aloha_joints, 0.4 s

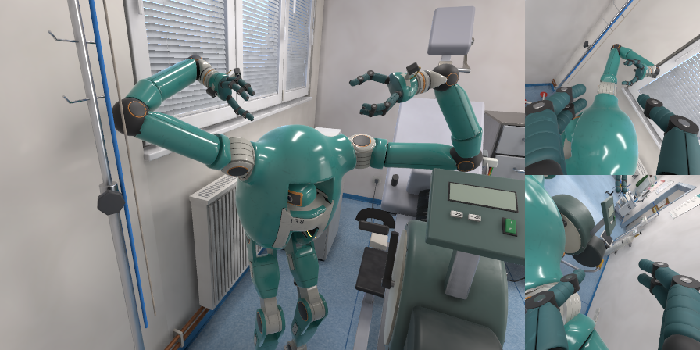R joints 157 97 -6 131 -33 104 -71, 96 -201 1312, 75 51 -42, 59 -25 77, 76, tips 0 -48 146, 12 45 147, -12 45 147. L joints 90 68 2 121 -34 63 -51, 238 77 1349, -24 -95 -20, -73 4 68, 73, tips 0 45 146, 12 -45 147, -12 -45 147. Torso joints 425. Camera 922 -459 1433, -87 32 -36, 34 94 1
[1.568, 1.192, 0.036, 2.118, -0.597, 1.105, -0.893, 0.58, 0.000, 0.045, 0.146, 0.012, -0.045, 0.147, -0.012, -0.045, 0.147, 2.735, 1.695, -0.104, 2.287, -0.581, 1.820, -1.232, 0.60, 0.000, -0.048, 0.146, 0.012, 0.045, 0.147, -0.012, 0.045, 0.147, 0.425]

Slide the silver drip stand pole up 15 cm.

[1.697, 1.221, -0.147, 2.182, -0.568, 0.887, -0.590, 0.63, 0.000, 0.049, 0.146, 0.012, -0.048, 0.147, -0.012, -0.048, 0.147, 2.900, 1.609, 0.024, 2.299, -0.571, 1.762, -1.434, 0.62, 0.000, -0.049, 0.146, 0.012, 0.047, 0.146, -0.012, 0.047, 0.146, 0.425]
